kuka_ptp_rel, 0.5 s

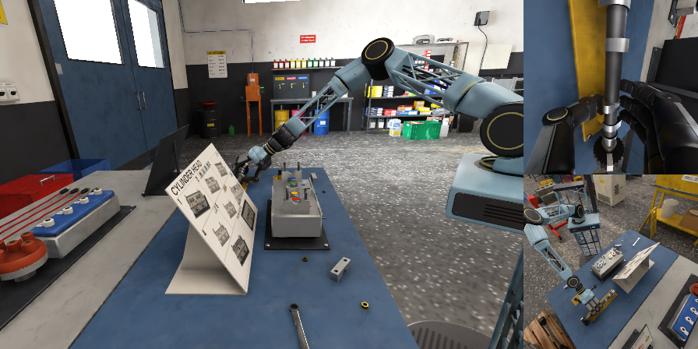R joints 27 63 40 89 39 1 -91, 970 101 48, 61 43 -67, 55 39 74, 23, tips 0 -23 175, 30 21 177, 0 23 178, -30 28 178. Torso joints 548. Base. Camera 149 944 465, 60 -73 -33, -78 -62 -3

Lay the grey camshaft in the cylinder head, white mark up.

PTP_REL {A1 -0.12, A2 -1.41, A3 -0.29, A4 0.60, A5 0.27, A6 0.43, A7 0.69}
GRIP(6.8)
SET_thumb({thumb_x 0.0, thumb_y 7.9, thumb_z -3.8})
SET_index({index_x 0.0, index_y -4.8, index_z -1.1})
SET_middle({middle_x 0.0, middle_y -4.6, middle_z -1.5})
SET_ring({ring_x 0.0, ring_y -4.6, ring_z -1.2})
